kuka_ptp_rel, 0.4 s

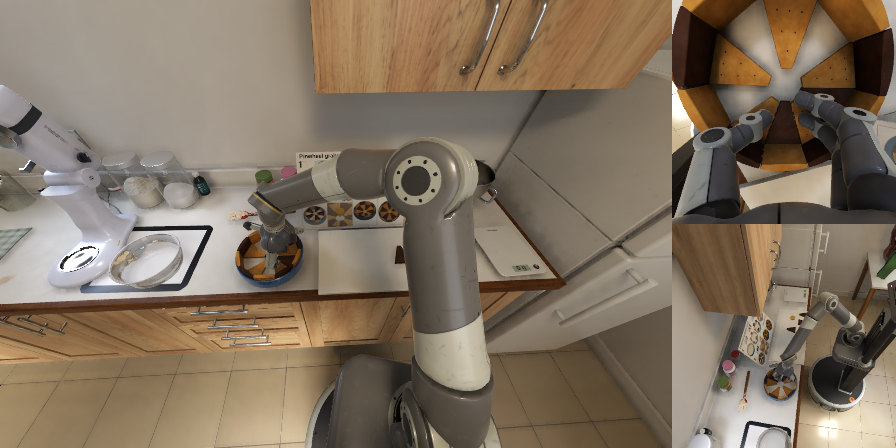R joints -15 36 46 102 -49 56 65, 431 447 41, 7 11 -99, 99 -9 6, 35, tips 0 -28 175, 30 21 176, 0 30 178, -30 119 161. Torso joints 739. Base. Head 11 47. Camera 18 171 694, 67 13 -73, 18 -98 0

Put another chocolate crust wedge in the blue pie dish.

PTP_REL {A1 0.23, A2 -0.48, A3 0.31, A4 -0.20, A5 0.31, A6 0.66, A7 -0.58}
GRIP(44.0)
SET_thumb({thumb_x 0.0, thumb_y -4.5, thumb_z 1.2})
SET_index({index_x 0.0, index_y 2.3, index_z 0.9})
SET_middle({middle_x 0.0, middle_y -1.7, middle_z 0.3})
SET_ring({ring_x 0.0, ring_y 2.3, ring_z -1.4})
